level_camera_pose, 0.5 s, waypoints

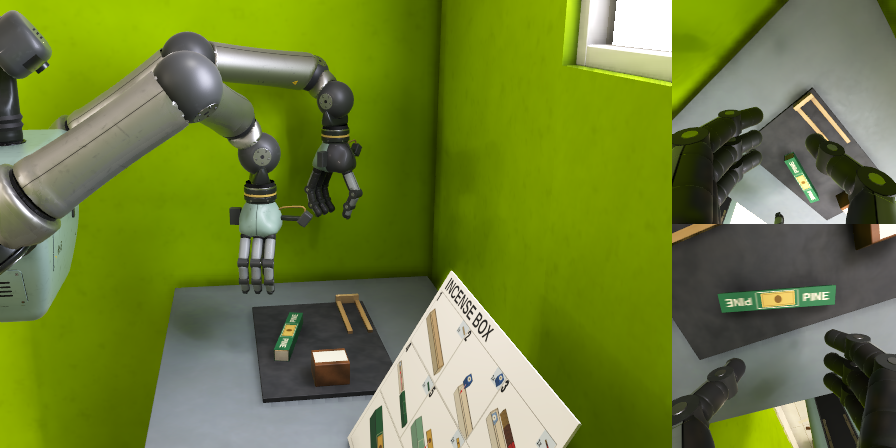R -138 495 1355, 0 100 -2, -10 -2 -100, 74, tips 0 -46 145, 23 45 147, 0 45 147, -23 46 147. L -2 428 1589, 0 100 0, 80 0 -60, 40, tips 0 30 145, 23 -28 146, 0 -28 147, -23 -28 147. Base. Camera 637, 0 28 96, 100 0 0
R465624589500600498490498400074t500500500i500500500m500500500r500500500 L500607647500600500580500440040t500500500i500500500m500500500r500500500 B500500500

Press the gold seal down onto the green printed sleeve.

R463623589499600498490498400110t500480499i500517500m500517500r500517500 Lt500501500
